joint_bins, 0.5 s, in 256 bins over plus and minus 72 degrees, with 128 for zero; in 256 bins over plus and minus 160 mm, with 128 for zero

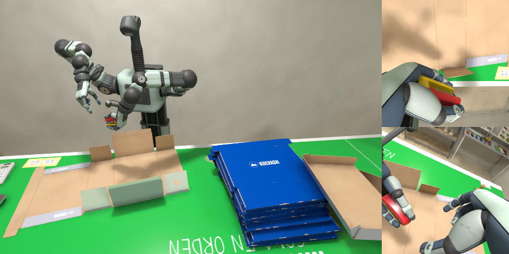R joints 154 28 63 105 57 -27 6, 469 -63 327, -8 36 -93, 99 -6 -11, 40, tips 13 3 104, 13 75 105, 6 37 63, -8 34 55. L joints 122 29 79 88 57 -48 60, 479 -7 261, -26 -92 -28, -19 -24 95, 28, tips 13 -19 104, 18 -60 105, 4 -60 105, -11 -54 102. Torso joints 764. Base. Camera 1278 506 766, -84 -14 -53, -16 99 -1

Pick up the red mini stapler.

106 155 121 136 102 129 103 76 128 133 128 128 122 128 128 128 128 128 128 128 138 133 116 140 127 143 102 44 128 128 128 128 128 128 128 128 128 128 128 128 128 128 128 128
